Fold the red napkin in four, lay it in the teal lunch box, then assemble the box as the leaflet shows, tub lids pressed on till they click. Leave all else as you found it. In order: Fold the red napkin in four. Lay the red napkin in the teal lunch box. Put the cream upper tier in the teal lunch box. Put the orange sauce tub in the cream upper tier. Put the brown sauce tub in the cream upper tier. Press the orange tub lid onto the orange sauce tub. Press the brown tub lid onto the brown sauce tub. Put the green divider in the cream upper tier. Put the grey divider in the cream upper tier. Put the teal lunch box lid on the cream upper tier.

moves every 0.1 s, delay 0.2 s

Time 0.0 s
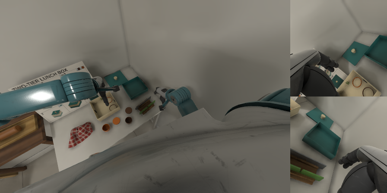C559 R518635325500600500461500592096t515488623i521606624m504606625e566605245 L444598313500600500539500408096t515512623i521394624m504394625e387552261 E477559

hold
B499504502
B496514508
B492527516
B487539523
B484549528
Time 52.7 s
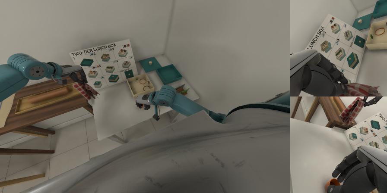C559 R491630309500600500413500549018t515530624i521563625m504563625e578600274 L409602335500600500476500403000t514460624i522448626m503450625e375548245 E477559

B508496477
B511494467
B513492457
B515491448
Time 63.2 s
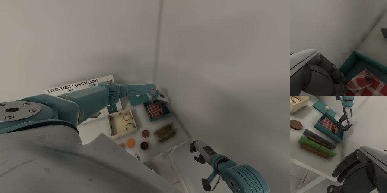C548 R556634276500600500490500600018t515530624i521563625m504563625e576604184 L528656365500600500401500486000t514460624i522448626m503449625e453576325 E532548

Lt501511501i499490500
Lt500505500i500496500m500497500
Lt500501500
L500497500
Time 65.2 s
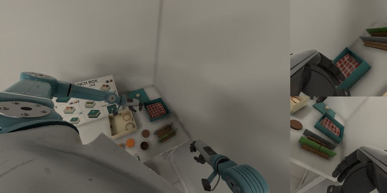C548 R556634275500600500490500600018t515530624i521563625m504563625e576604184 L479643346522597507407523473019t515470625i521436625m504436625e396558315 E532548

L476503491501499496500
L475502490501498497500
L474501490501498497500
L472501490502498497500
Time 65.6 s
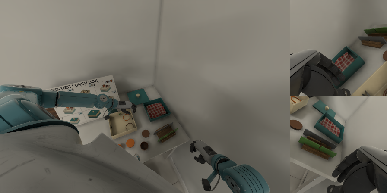C548 R556634276500600500490500600018t515530624i521563625m504563625e576604184 L469644342527596508408528471019t515470625i521436625m504436625e387562303 E532548

L471502490502498497500e485503469
L465501487502497496500e485506459
L456499484502497494500e486513442
L448499481502496494500e491518432
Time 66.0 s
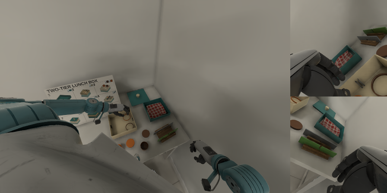C548 R556634275500600500490500600018t515530624i521563625m504563625e576604184 L458644338531594511411533470019t515470625i521436625m504436625e380563291 E532548

L447501480502496495500e500521434
L457507483501497496500e506519451
L471515488
L485514494
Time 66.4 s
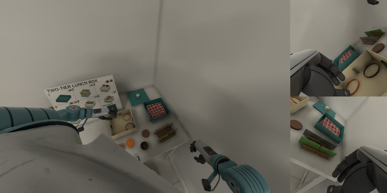C548 R556634275500600500490500600018t515530624i521563625m504563625e577604184 L437643330538591516416541466019t515470625i521436625m504436625e376569265 E532548

L494508498
L499502499
hold
hold
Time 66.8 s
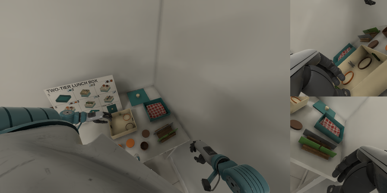C548 R556634275500600500490500600018t515530624i521563625m504563625e576604184 L431648327539591516416543466019t515470625i521436625m504436625e379574258 E532548

L500510500t500501500i500499500
L500519500
L500523500
L500522500
L500519500
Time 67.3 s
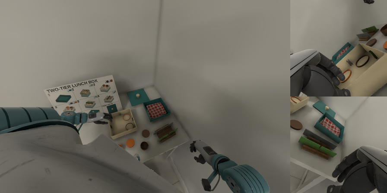C548 R556634275500600500490500600018t515530624i521563625m504563625e576604184 L431652327539591516416542465019t515471625i521436625m504436625e380577259 E532548

L500514500
L500508500
L500503500
hold
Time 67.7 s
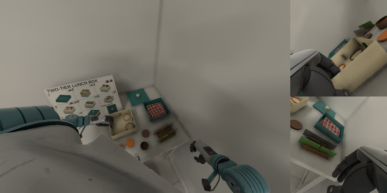C548 R556634275500600500490500600018t515530624i521563625m504563625e576604184 L431659327540591516416543466020t515471625i521435625m504436625e384582260 E532548

hold
Lt500494500i500505500m500505500
hold
Lt500494500i500506500m500505500
Lt500495500i500506500m500505500
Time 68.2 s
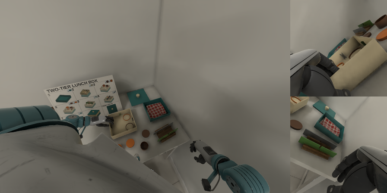C548 R556634275500600500490500600018t515530624i521563625m504563625e576604184 L431660327539591516416542465018t515470625i521436626m504437625e385583260 E532548

Lt500495500i500506500m500505500
Lt500500499i500506500m500505500
Lm500505500
Lt501490496i499507497m500502498
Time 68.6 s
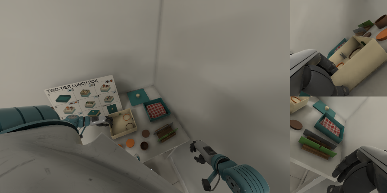C548 R556634275500600500490500600018t515530624i521563625m504563625e576604184 L431660327539591516416542465005t515464625i521444626m504444625e385583260 E532548

Lt503472489i498516492m500506495
Lt505459479i498523487m501510493
L503492503t506458477i499524487m501513493
L507477508t507460477i500525486e490486504
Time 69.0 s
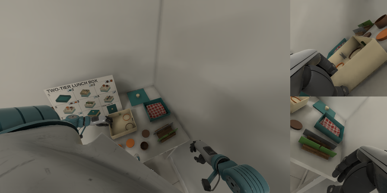C548 R556634275500600500490500600018t515530624i521563625m504563625e576604184 L431660327539591516416542465000t515463624i520448625m504447624e385583260 E532548

L515467517m499514492e487481511
L524464525i498524486m497515491e490483521
L532467531501501499500t508462478e495488528
L537471532e499491534
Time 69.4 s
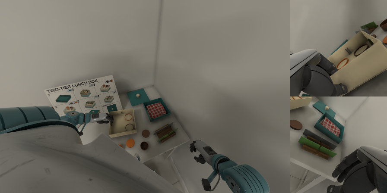C548 R556634276500600500490500600018t515530624i521563625m504563625e577604184 L434653331538591516416541465000t513460624i520448625m506445626e381578263 E532548

L541477531500501498500e503494537
L544481529
L547486527t511461477i498523487
L549491525
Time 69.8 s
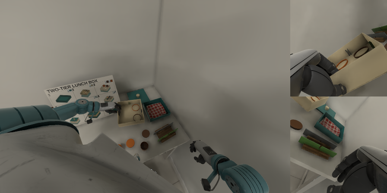C548 R556634275500600500490500600018t515530624i521563625m504563625e576604184 L449642344539591515415542467000t512460623i521449624m503445625e380573277 E532548

L551496522501501499500
L552501519
L552506515
L551511511500501499500
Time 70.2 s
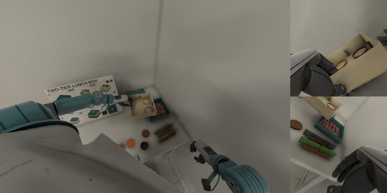C548 R556634275500600500490500600018t515530624i521563625m504563625e576604184 L469638354539591515415542467000t512460623i521448624m503445625e387574293 E532548

L545516507e533519518
L534519503
L520516500
L509507499
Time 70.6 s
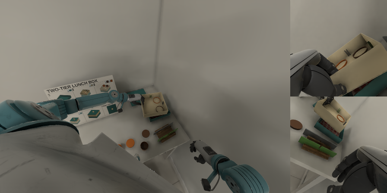C548 R556634275500600500490500600018t515530624i521563625m504563625e576604184 L489643360539591514415542468000t512460623i521448624m503445625e401581304 E532548

hold
hold
hold
Lt512461477m503516490
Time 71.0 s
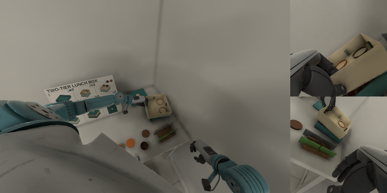C548 R556634275500600500490500600018t515530624i521563625m504563625e576604184 L495647360539591515415542469000t512460623i521448624m503445625e406585304 E532548

hold
L500498499
hold
hold
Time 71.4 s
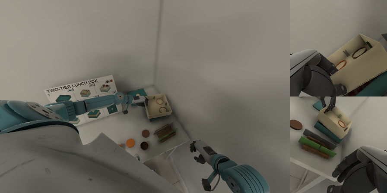C548 R556634275500600500490500600018t515530624i521563625m504563625e576604184 L495647360539591515415542469000t512460624i521448624m501446625e406585304 E532548

L500499500500500498500m504514492
hold
hold
L501501499496498500500
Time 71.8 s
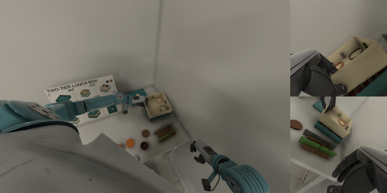C548 R556634275500600500490500600018t515530624i521563625m504563625e576604184 L494647360539591515415542468000t514460624i521448625m502446624e405585304 E532548

L502504499493496500500t510462477m499516490
L501506500494497500500
L501507499496498500500
L501507499
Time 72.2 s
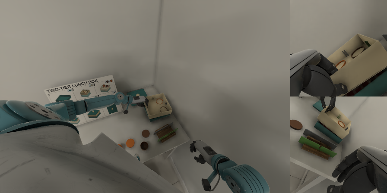C548 R556634275500600500490500600018t515530624i521563625m504563625e576604184 L495648360539591511416540464000t514460623i521448625m506446625e406584305 E532548

L500506500
L499504499
hold
hold
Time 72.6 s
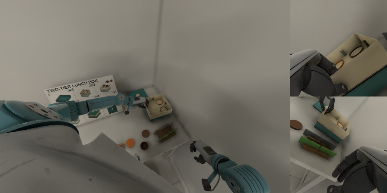C548 R556634275500600500490500600018t515530624i521563625m504563625e576604184 L495651359538592508416538461000t515460623i521448625m507446625e408586305 E532548

L501498500500498499500
L500497501500497499500
L500496502
L499497503
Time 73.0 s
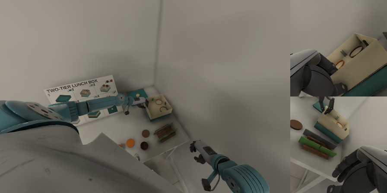C548 R556634275500600500490500600018t515530624i521563625m504563625e576604184 L495651359538592509417539459000t515460623i521447625m507446625e408586305 E532548

L499499502
L500501501
L500501500t510462478i498525486m498517490
L500500500
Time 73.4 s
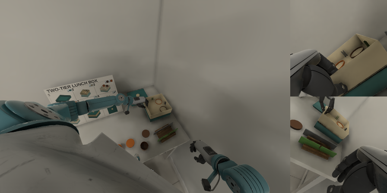C548 R556634275500600500490500600018t515530624i521563625m504563625e576604184 L495651360538592509417538459000t515460623i521447625m507446625e407586305 E532548

hold
Lt511462477m501515491
hold
hold
L500500500500499500500t506479491i499513494m501508496
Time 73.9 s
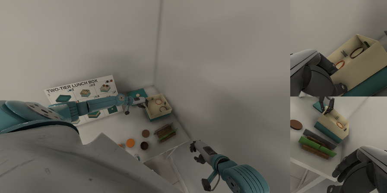C548 R556634275500600500490500600018t515530624i521563625m504563625e576604184 L495652360538592509417539459000t514460623i521448625m503446625e408586305 E532548

Lt499500500i500501500m501500500
Lt500501500i500499500m500499500
Lt500501500i500498500m500499500
Lt501501499i500498499m500498499
Lt501501499i500498499m500498499
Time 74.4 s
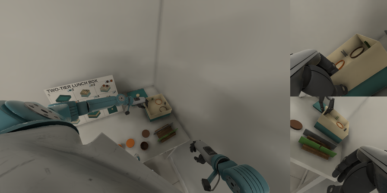C548 R556634275500600500490500600018t515530624i521563625m504563625e576604184 L495652360538592510417538458002t514462624i521446625m503444625e408586305 E532548

Lt501508500i500492500m500492500
Li500492501m501493501
hold
hold
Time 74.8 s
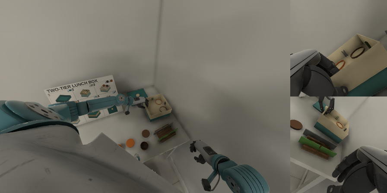C548 R556634275500600500490500600018t515530624i521563625m504563625e576604184 L495652360538592510418539458008t515465623i521443624m503441624e408586305 E532548

L500490500i500499500
L501472501t500500501i500499500
L492465494499501501500
L478474481497503502500
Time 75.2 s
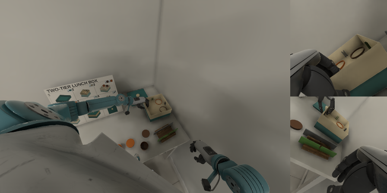C548 R556634275500600500490500600018t515530624i521563625m504563625e576604184 L495650360538592510418539458020t515471624i521437625m504436625e407585305 E532548

L467488469496504503500e468468494
L464497462494506505500e470472489
L464502459493507506500e474476487
L466505457493507506500e477477487
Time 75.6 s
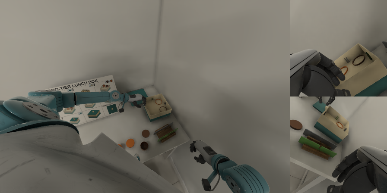C548 R556634276500600500490500600018t515530624i521563625m504563625e576604184 L487640353536593506415535460020t515471625i521436625m504436625e396571308 E532548

L468506455493507506500e481476490
L471505454493507506500
L473505452494507506500
L475506451494507507500
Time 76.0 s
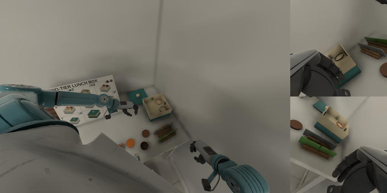C548 R556634275500600500490500600018t515530624i521563625m504563625e576604184 L472641335528596494409524465020t515471625i521436625m504436625e386560303 E532548

L477507450494508507500
L479508449494508507500
L484507455495506506500
L490505468496504504500
